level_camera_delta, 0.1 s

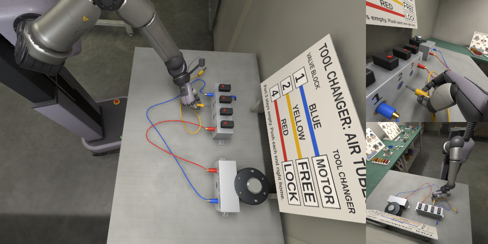R 100 655 322, 58 81 -5, -9 0 -100, 1, tips 13 29 103, 13 49 104, 6 36 54, -8 30 53. Base. Camera 705, 5 93 35, 100 -5 0

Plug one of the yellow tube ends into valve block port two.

R504500502500500500499t501514495i502486495m500500500r500500500 B500500500
